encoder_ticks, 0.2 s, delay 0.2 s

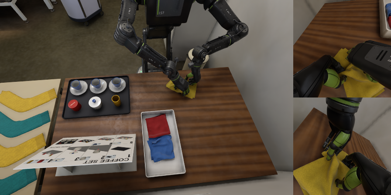R joints 88 14 -118 80 88 -25 8, 515 53 16, 0 1 -100, 47 88 1, 42, tips 15 18 124, 21 75 125, 4 75 125, -12 76 122, -28 78 109. L joints 64 39 -82 108 49 -80 118, 470 102 27, -10 -45 -89, -72 -59 38, 0, tips 16 -38 124, 20 -53 125, 5 -50 124, -12 -47 122, -28 -49 110. Torso joints 391. Base. Camera 944 -220 802, -44 5 -90, 9 100 1
3048,2202,710,2954,3050,1767,2135,42,15,18,124,21,75,125,4,75,125,-12,76,122,-28,78,109,2773,2486,1115,3271,2601,1135,3387,0,16,-38,124,20,-53,125,5,-50,124,-12,-47,122,-28,-49,110,391,0,0,2048

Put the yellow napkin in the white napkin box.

3045,2201,708,2954,3043,1770,2140,34,15,23,124,21,71,125,4,70,125,-12,71,122,-28,74,109,2773,2486,1115,3270,2602,1136,3385,0,17,-56,116,20,-41,121,5,-46,122,-12,-47,122,-28,-49,109,390,0,0,2048
